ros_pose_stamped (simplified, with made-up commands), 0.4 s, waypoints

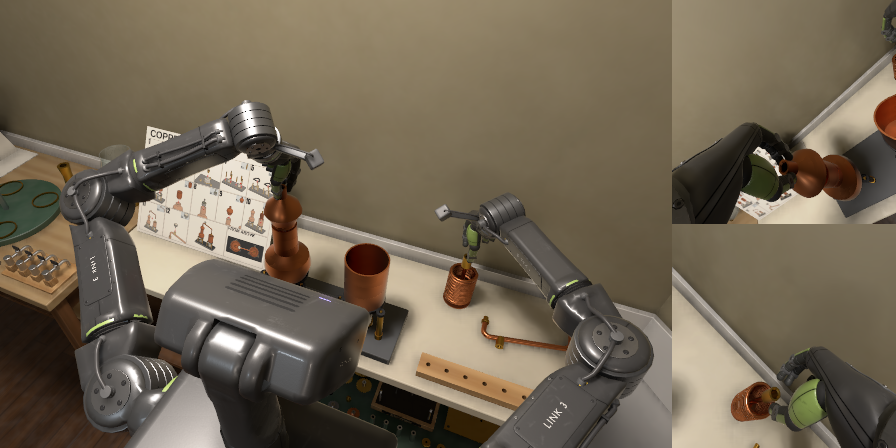R 655 -155 174, 0 -1 -100, 97 23 0, 33, tips 15 23 125, 24 71 125, 6 71 125, -10 40 66, -22 39 60. L 485 221 350, -1 18 -98, -100 -1 1, 14, tips 15 -32 124, 23 -62 125, 6 -61 126, -10 -43 56, -22 -42 51. Base. Camera -141 -159 909, 69 29 -67, 39 -92 1
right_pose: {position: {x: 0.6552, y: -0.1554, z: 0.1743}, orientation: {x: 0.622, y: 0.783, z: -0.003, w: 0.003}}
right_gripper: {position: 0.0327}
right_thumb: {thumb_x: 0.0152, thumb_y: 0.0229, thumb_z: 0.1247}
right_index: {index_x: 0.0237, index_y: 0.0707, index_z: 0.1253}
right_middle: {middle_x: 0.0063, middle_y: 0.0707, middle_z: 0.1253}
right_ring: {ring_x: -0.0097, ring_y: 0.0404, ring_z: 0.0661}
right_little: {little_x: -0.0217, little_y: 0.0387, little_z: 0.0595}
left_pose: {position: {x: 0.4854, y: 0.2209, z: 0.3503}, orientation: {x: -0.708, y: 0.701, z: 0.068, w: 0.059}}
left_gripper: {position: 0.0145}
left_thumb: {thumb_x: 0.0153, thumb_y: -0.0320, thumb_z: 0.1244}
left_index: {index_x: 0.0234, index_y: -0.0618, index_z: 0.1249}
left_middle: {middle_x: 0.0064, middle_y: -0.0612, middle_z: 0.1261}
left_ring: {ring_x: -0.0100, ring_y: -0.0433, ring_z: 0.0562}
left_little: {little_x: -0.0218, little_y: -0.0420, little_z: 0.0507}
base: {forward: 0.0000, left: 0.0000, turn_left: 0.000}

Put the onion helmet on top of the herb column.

right_pose: {position: {x: 0.6557, y: -0.1557, z: 0.1736}, orientation: {x: 0.622, y: 0.783, z: -0.003, w: 0.003}}
right_gripper: {position: 0.0332}
right_thumb: {thumb_x: 0.0153, thumb_y: 0.0227, thumb_z: 0.1247}
right_index: {index_x: 0.0240, index_y: 0.0710, index_z: 0.1255}
right_middle: {middle_x: 0.0063, middle_y: 0.0698, middle_z: 0.1248}
right_ring: {ring_x: -0.0097, ring_y: 0.0406, ring_z: 0.0654}
right_little: {little_x: -0.0211, little_y: 0.0387, little_z: 0.0598}
left_pose: {position: {x: 0.4837, y: 0.2199, z: 0.3410}, orientation: {x: -0.705, y: 0.703, z: 0.064, w: 0.064}}
left_gripper: {position: 0.0003}
left_thumb: {thumb_x: 0.0155, thumb_y: -0.0456, thumb_z: 0.1203}
left_index: {index_x: 0.0225, index_y: -0.0570, index_z: 0.1238}
left_middle: {middle_x: 0.0060, middle_y: -0.0531, middle_z: 0.1227}
left_ring: {ring_x: -0.0102, ring_y: -0.0435, ring_z: 0.0562}
left_little: {little_x: -0.0211, little_y: -0.0412, little_z: 0.0512}
base: {forward: 0.0000, left: 0.0004, turn_left: 0.000}
